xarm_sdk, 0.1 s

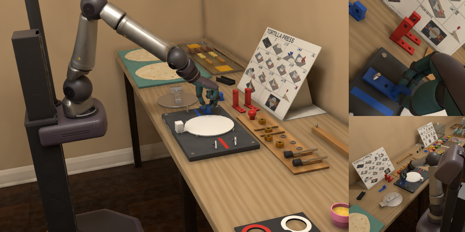R 531 -206 57, 1 -1 -100, 100 6 1, 9, tips 15 36 124, 23 60 125, 6 59 126, -10 43 56, -22 42 51. Base. Camera 34 -1705 682, 22 90 -39, 96 -26 -7
arm.set_servo_cartesian([530.8, -206.5, 56.9, 179.7, 0.5, 93.7])
arm.set_gripper_position(79)
arm.move_thumb(14.9, 35.5, 124.3)
arm.move_index(23.1, 60.1, 124.6)
arm.move_middle(5.8, 58.8, 125.6)
arm.move_ring(-10.0, 43.1, 55.6)
arm.move_little(-21.8, 41.5, 51.2)
base.move(0.0, 0.0, 0.0)

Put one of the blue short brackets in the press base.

arm.set_servo_cartesian([531.9, -206.5, 51.5, 179.7, 0.4, 93.6])
arm.set_gripper_position(0)
arm.move_thumb(15.5, 52.5, 118.3)
arm.move_index(22.7, 52.7, 122.1)
arm.move_middle(5.3, 49.2, 121.6)
arm.move_ring(-10.4, 42.5, 55.7)
arm.move_little(-21.4, 41.5, 51.2)
